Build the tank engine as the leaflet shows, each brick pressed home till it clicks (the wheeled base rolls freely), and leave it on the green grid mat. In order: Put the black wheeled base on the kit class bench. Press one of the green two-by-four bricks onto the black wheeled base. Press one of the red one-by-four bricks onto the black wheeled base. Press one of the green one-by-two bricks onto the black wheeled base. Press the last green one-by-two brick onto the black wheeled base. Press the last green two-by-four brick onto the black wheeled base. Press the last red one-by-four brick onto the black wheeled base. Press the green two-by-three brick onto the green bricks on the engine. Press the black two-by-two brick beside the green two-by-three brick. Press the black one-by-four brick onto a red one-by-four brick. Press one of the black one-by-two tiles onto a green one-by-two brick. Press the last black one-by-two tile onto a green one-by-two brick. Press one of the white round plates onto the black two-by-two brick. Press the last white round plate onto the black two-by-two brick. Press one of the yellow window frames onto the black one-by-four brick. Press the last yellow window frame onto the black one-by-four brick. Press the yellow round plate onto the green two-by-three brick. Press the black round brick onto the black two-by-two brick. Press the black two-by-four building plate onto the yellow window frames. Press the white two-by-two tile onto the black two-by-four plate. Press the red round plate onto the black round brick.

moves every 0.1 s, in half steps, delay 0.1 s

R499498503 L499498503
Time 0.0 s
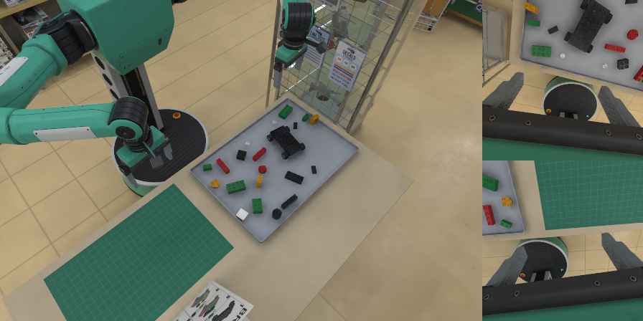C557 R440684358500600501435500424110e347640363 L540680449500600500434500425110e533636541

B502497498
B509490492
B517480485
B525471478
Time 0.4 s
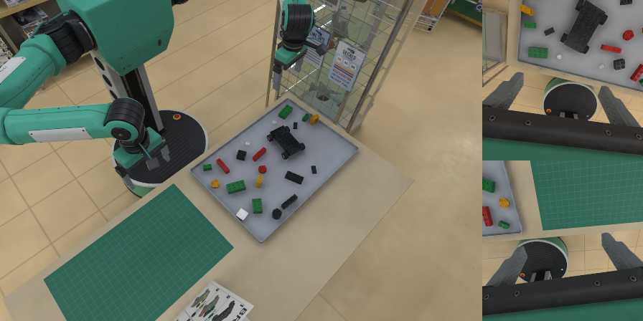C557 R437683354499600500433500425110e346640361 L539680443500600500433500426110e533636537

B531463472
B535457468
B538453465
B539452464
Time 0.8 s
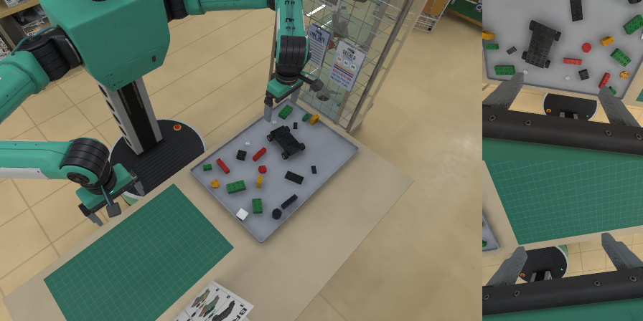C557 R422684326499600501427500432110e332640344 L531680406500600500427500432110e533636504

B538453464
B536456467
B532462471
B526469476
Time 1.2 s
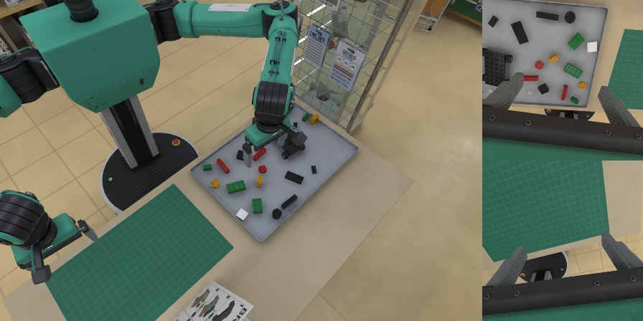C557 R399684297500600501420500440110e312640324 L516680365500600501420501440110e529636461

B519478482
B511487490
hold
hold
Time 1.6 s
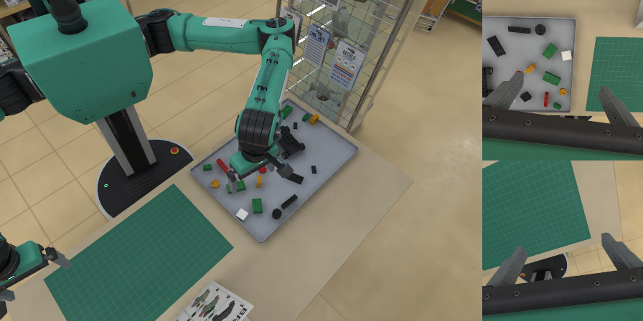C557 R389684286500600501418501443110e301640315 L508680348500600501417501444110e526636440

hold
hold
hold
R500498500500502500460 L505506513
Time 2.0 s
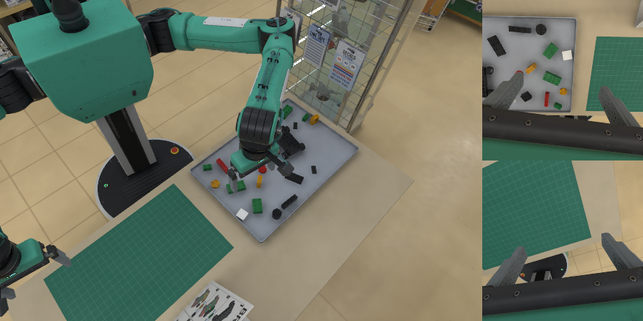C557 R389684286500600501418500443110e301640315 L509680349500600500417500444110e525636440

R502496506500508500460 L516514535500500500468
R509496507497526499460 L532528565
R515496505497544499461 L546540590
R516498502497560499500 L552544606e532526605
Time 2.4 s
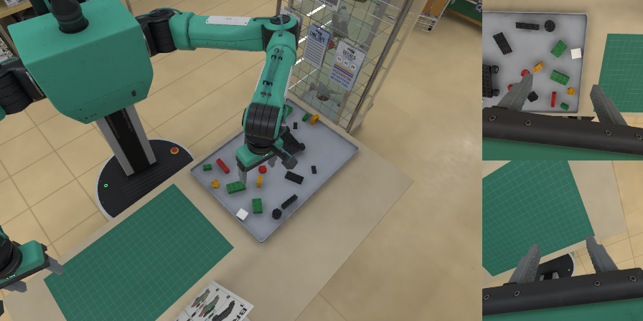C557 R390684287500600500410500456056e301640315 L514685359500600500417500444078e529638447

R516498502496572500500 L554544612e526524610
R516498502496576500500 L554542612500502500500e519530609
R516500502496578500500 L554542612e511530612
R513502501496578500500 L554544612e503526613
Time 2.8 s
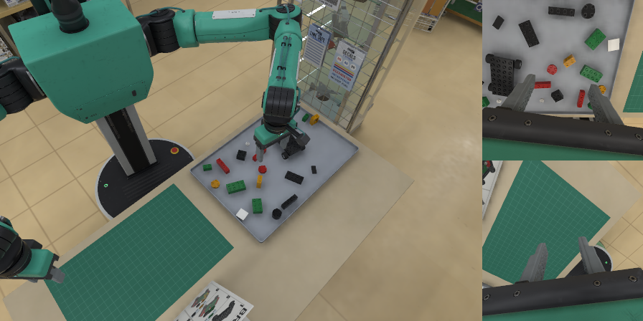C557 R394684287499600497400500508046e304639314 L525695383500600500417500445078e535645472

R511500502494576500500 L554546612
R510500503494576502500 L554550610
R510500503496578501500e526488496 L552556606
R511500502496578501500e525488497 L547568600
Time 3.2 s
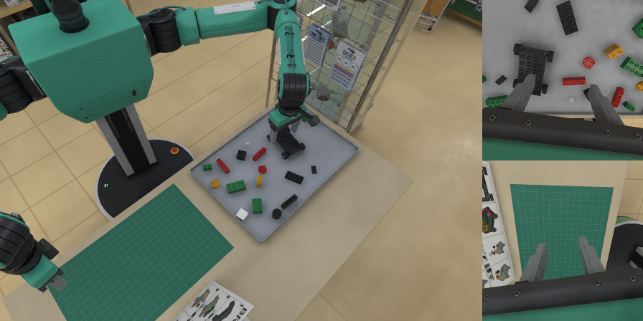C557 R397684287495600495422500563046e308637313 L537706407500600500417500445078e534651497

R510500503497576503500e528490495 L542576587
R510502503500576504500e528494495 L528574560
R507504502499578503500e528496495 L516564535
R507504502499578503500 L506544515499502498500
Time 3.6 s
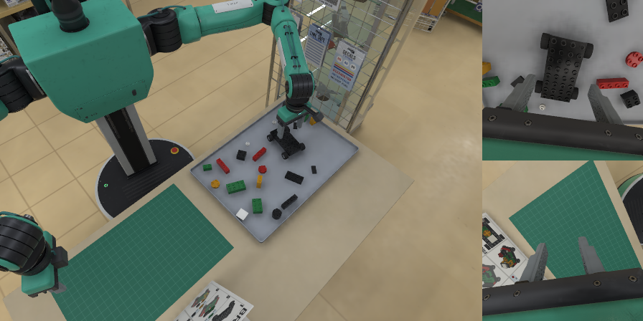C557 R399685287490599497470499595046e314635313 L545723424500600500417500445078e530656514

R508502503500578504500 L500522504
R508502505501576504500 L496508501
R508502505501576504500e521496498
R508502505501578504500e519494499
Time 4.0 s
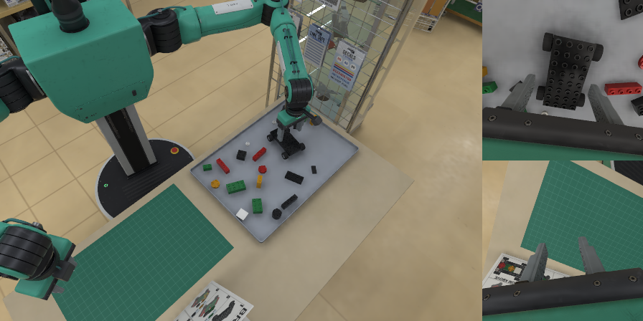C557 R402686288487599505529499596046e318634312 L546728425500600500416500445078e529657515

R511502506501576504500e519496499
R512504504503576503500e516500498
R510506505503578503500e512502498
R510506505503578503500e506502500
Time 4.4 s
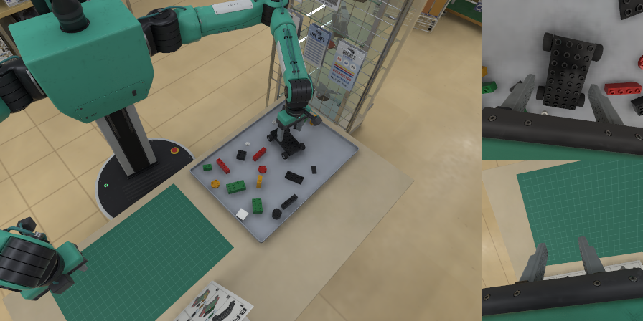C557 R405687289489598514577500563046e322633312 L546728425500600500416500445078e529657515

R512506504504576500500e504504499
R512506504504576500500e496506500
R512508504504576500500e496504500
R512510504504576500500e492504501
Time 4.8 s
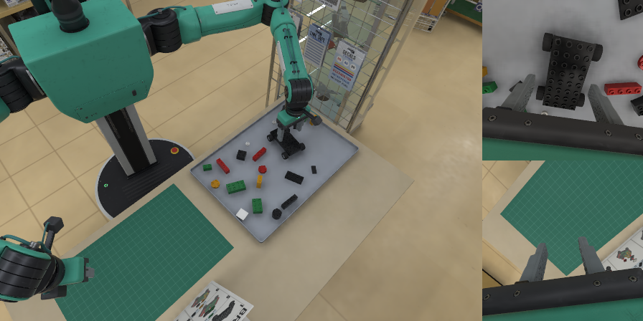C557 R408688290498598521600500510046e321634312 L546728425500600500416500445078e529657515

R511508502504578499500e486504501
R511510500505578496500e481504501
R508512499505574496500
R504514500504562499500
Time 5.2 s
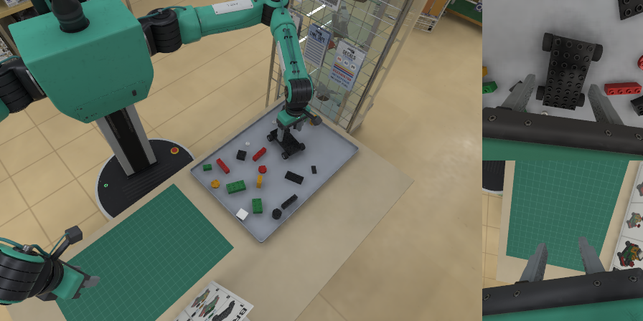C557 R411691290512597521588500452046e318634312 L546727425500600500416500445078e529657515

R503510501502546499500
R503506501501528497500
R500504500501514497500
hold
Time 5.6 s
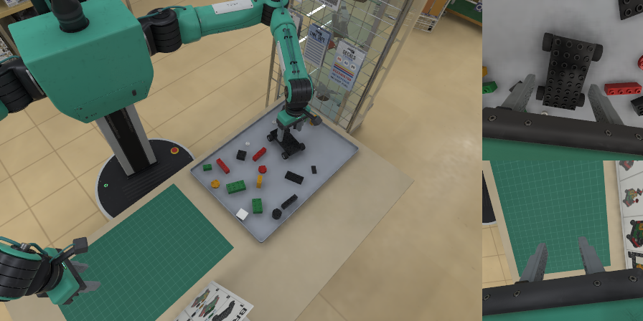C557 R412693290519596518570500428046e314635313 L546728425500600500416500445078e529657515

hold
R498500501500500500500
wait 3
R496496501 L496496501
R494496502
hold
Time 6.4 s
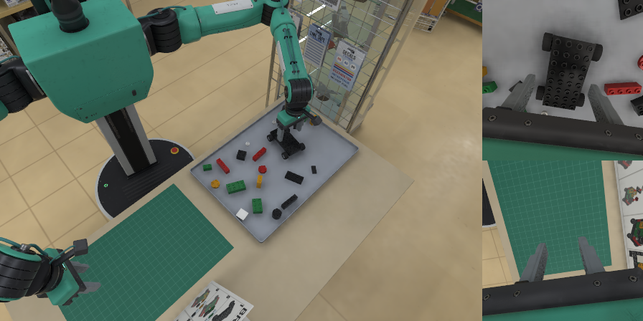C557 R412694289519596518569500427046e314635313 L546727425500600500416500445078e529657515

hold
hold
L496504500
L491514499500502500500
L491532499500504500500
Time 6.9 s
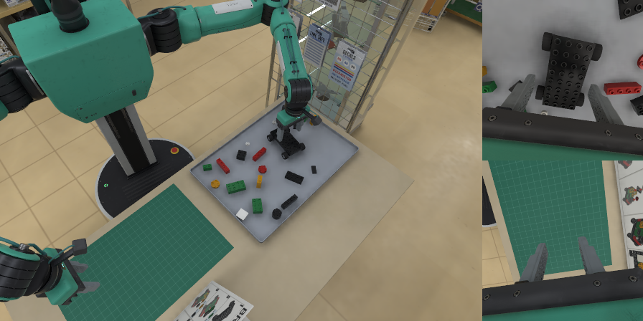C557 R412694290519596518569500427046e313635313 L545728425500600500416500445078e529657515

L492544501501504502500
L496536501
L498520501500500500460
L498506501499500498460
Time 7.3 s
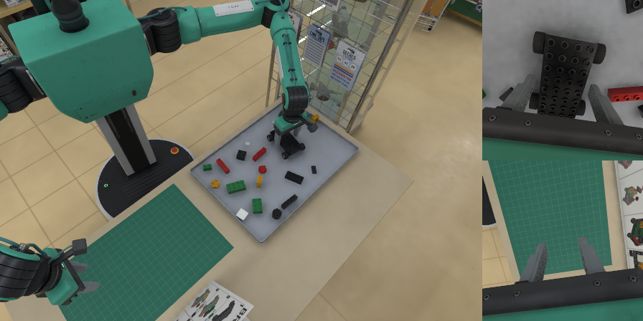C557 R412694290519596518569500427046e313635313 L544736425499600500415499447078e530658513

L498498501499500498460
L498496501500500500490
L498496501500500500490
L498492501500500500490
L498480501
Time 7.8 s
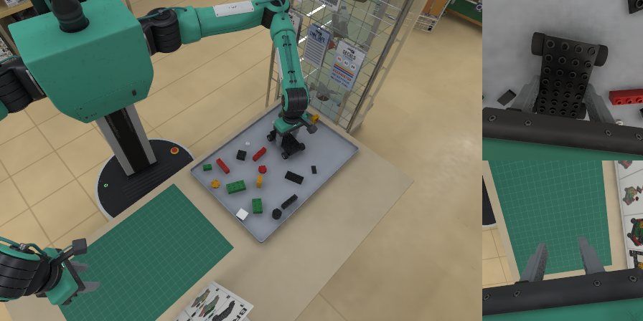C557 R412694290519596518569500427046e313635313 L544737425500600500415500447063e530658513

L498446501
L495414498500502500500
L475408480500508500500
Re504504499 L454422454500514500500e514480460
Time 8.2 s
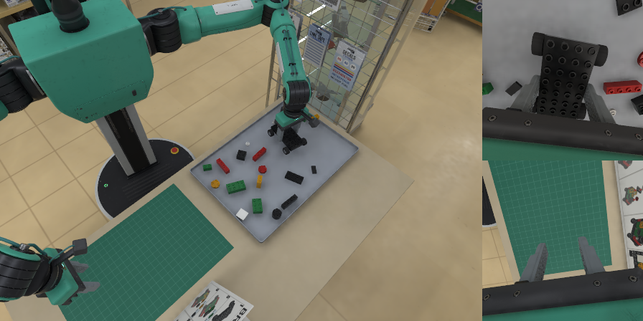C557 R412694290519596518569500427046e313635313 L544726424500600500415500448063e529657515

L431450428502524499500
L415476413502530499500
L406492408500534500500
L409494409498536501500e516488393
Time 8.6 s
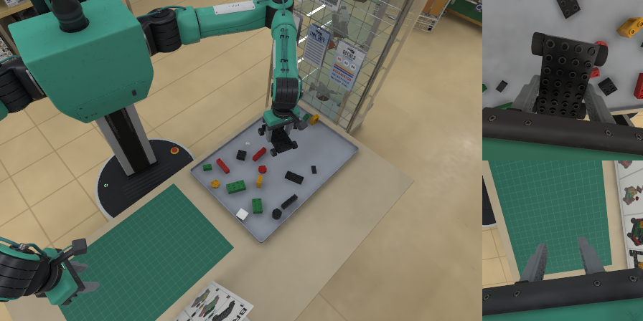C557 R412694289519596518569500427046e313635313 L530715410500600501407500463063e533654502

Re504496500 L412496412498538501500
L415498415498538501500
L419500418500538500500
L419502420500538500500
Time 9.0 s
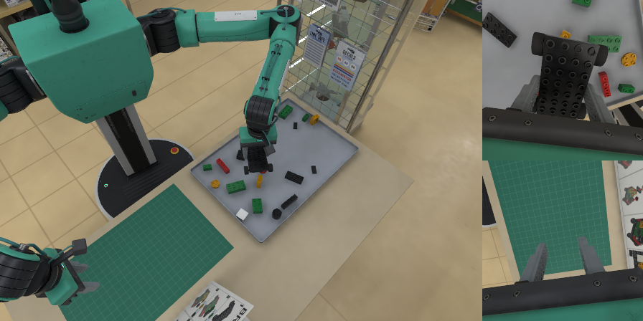C557 R412693289519596518569500427046e313634313 L511715390500600500400500490063e536651479

R499498503 L421502419498538501500
L422504421498538501500e480500394
Re506500500 L423506423500538500500e475500392
L420508422498538501500e464504392
